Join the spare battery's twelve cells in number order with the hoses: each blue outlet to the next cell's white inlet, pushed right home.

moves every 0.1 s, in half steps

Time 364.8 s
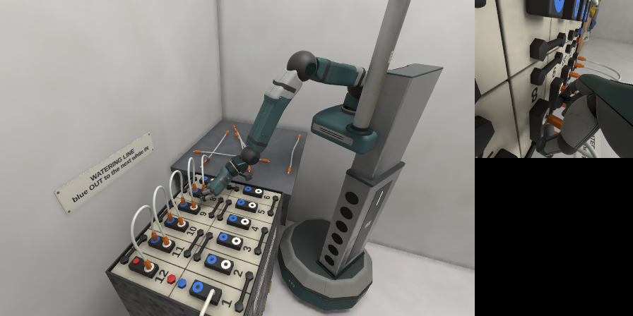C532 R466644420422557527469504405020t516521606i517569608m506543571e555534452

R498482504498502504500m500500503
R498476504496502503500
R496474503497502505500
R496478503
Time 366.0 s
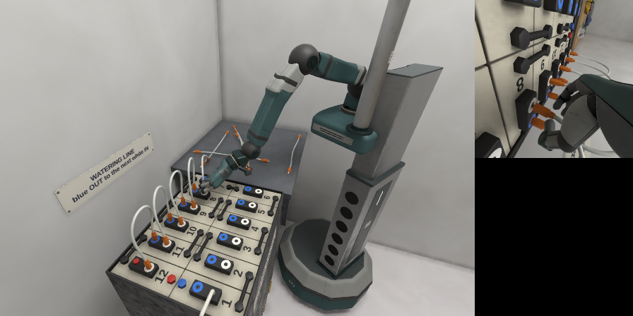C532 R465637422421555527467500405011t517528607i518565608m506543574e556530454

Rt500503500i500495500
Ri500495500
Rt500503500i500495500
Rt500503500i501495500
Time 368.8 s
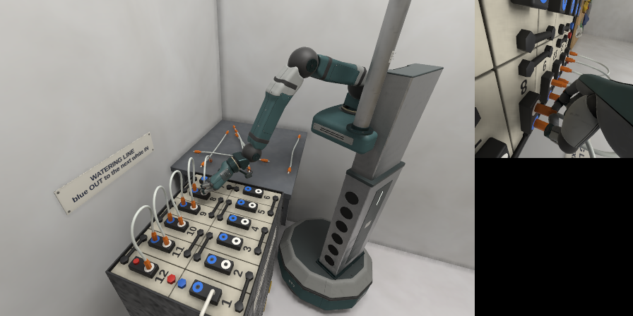C532 R465639422420553526467498406000t516538605i518557610m506544563e556532453

hold
R505516503
R501502498
R501500498
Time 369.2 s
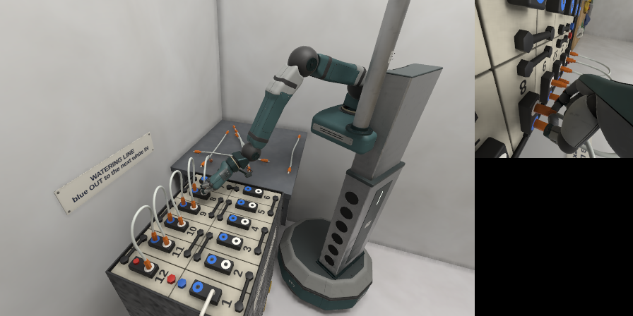C532 R465639421421555527467499405000t517538605i518556610m506544563e556531453

hold
hold
R501500498500500500500
hold
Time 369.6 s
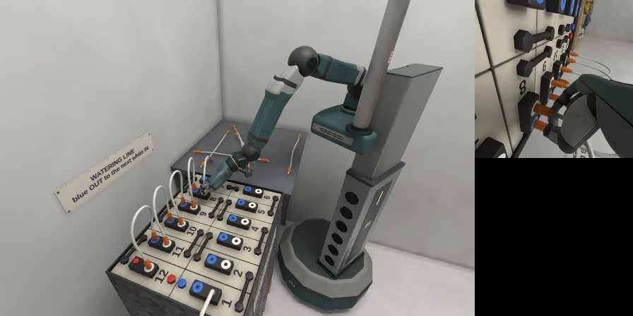C532 R465639421421555527468499405000t517538605i518556610m506544563e556531453

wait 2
Rt505525482m500501500
R502500501t504520488i506478481m500500502
R502502501t502506497i502493492m500500506
Rt500491501i499509497m500498508
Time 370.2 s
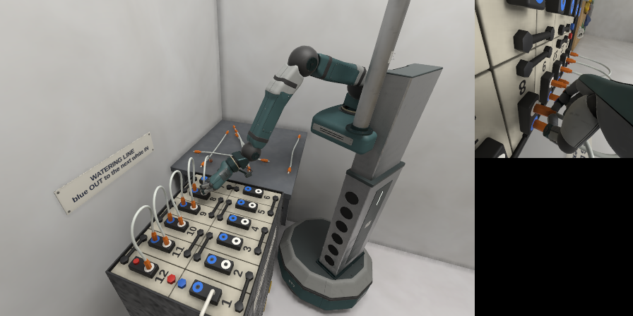C532 R465639421421555527468499405000t517537605i518557609m506544566e556531453

Rt500488501i499513498m500499506
Rt500486502i498513499m500500502
Rt501489502i499507500m500500502
Rt501497500i500501500m500500504
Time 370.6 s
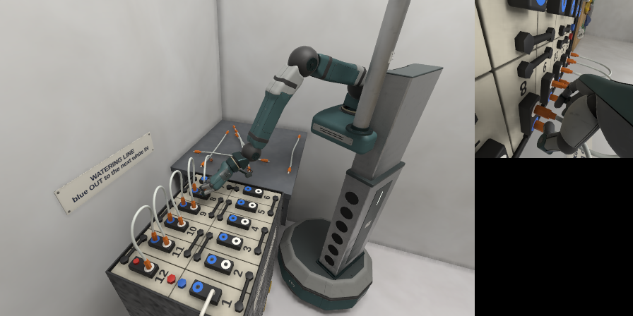C532 R466639421421555527468500405019t517523607i517570608m506543571e556531453

R501498503t500501499
R514490503497502496500
R531478501491504491500
R549466506483510486500t500501500
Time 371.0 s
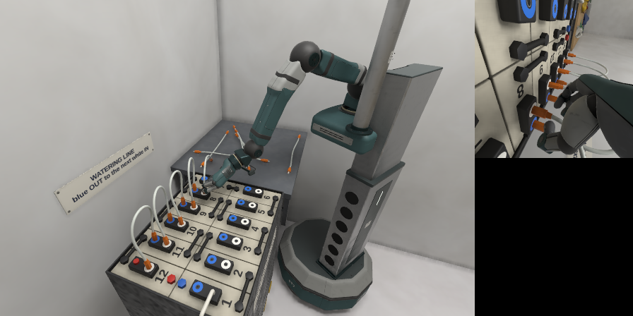C532 R470636421424559526466497406016t517525606i517569608m506543574e557528453

R561460517478514481500
R563460530476518478500
R561462538476520478500
R559468543475522479500
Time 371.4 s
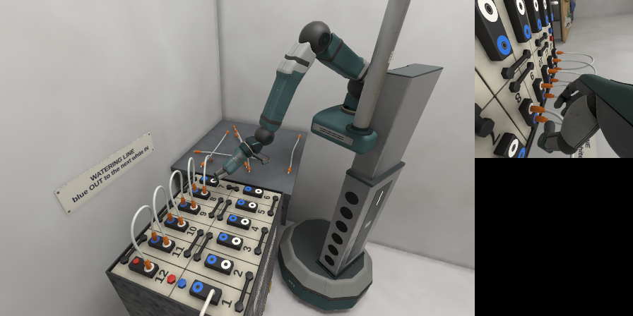C532 R483629427436573524453487413016t517525606i517569608m506543574e564514457

R556470548476524480500
R552474551477524479500
R548478554479526480500
R545484556478526481500
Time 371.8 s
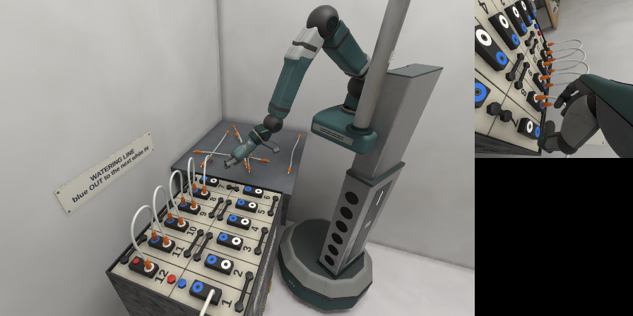C532 R494624437451585521436482425016t517525606i517569608m506543574e570504462

R541486559479528484500
R536492560479528484500
R532496563481530485500
R526502564481530485500
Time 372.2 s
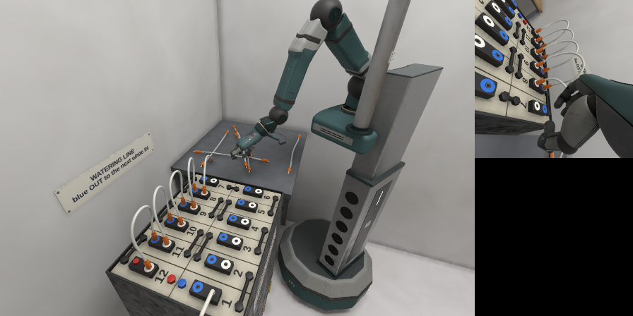C532 R502623449465592516420479443016t517525606i517569608m506543574e573498468

R522506564483530486500
R516510563482530488500
R511512563482532488500
R507514563482532488500
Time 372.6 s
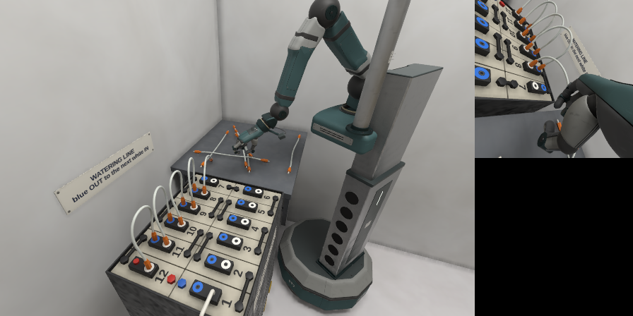C532 R506625461476597510408481465016t517525606i517569608m506543574e574496474

R507516563482532490500
R507516563482532490500
R505516562482532490500
R506514560484532491500
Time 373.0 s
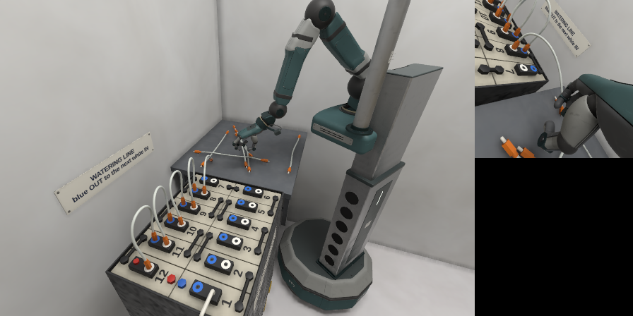C532 R508629473484599502402485489016t517525606i517569608m506543574e572497480

R509512555485530494500
R513508548488524493500
R513504539491518495500
R509500525495510497500
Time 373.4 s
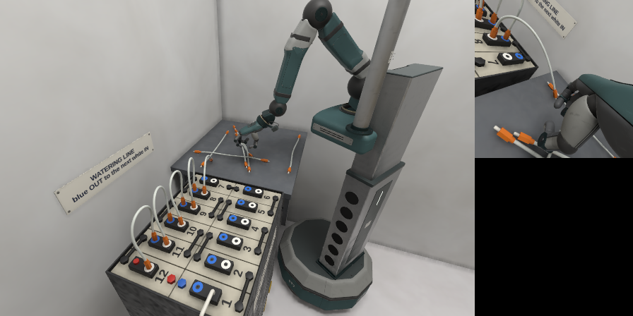C532 R510630481488599496401488507016t517525606i517569608m506543574e571497485

R503500511498504499500
R501500503
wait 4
R499500502
hold
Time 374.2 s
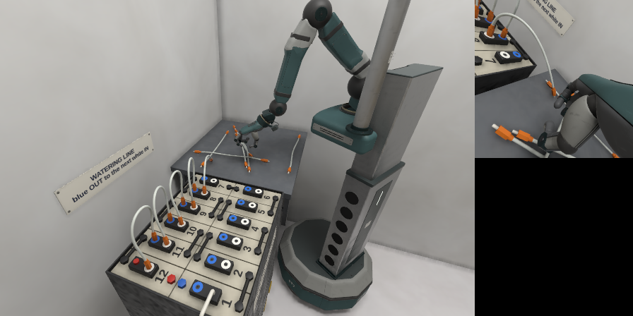C532 R510630482488599496401488507016t517525606i517569608m506543574e572497486

hold
hold
R503488499504496505500
R504476500510490507500
R507464499517484511500
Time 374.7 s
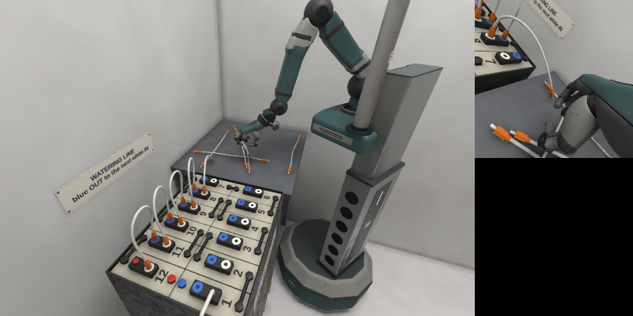C532 R511628482486599498401486504016t517525606i517569608m506543574e573496485

R507460499519480515500
R507460499521478516500
R505464498523478517500
R501470498523480517500
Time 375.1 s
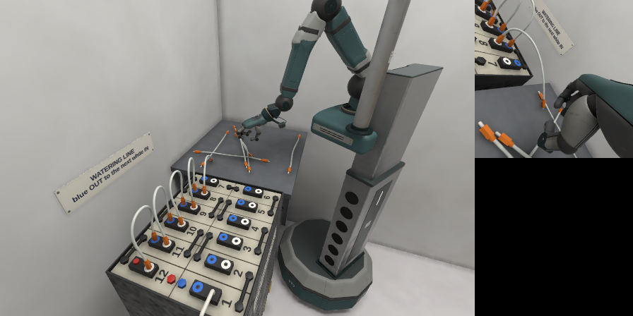C532 R511620482474596510404476487016t517525606i517569608m506543574e579492485

R496480498524480515500
R492504498525480516500
R490528497524482518500
R491540495524482518500
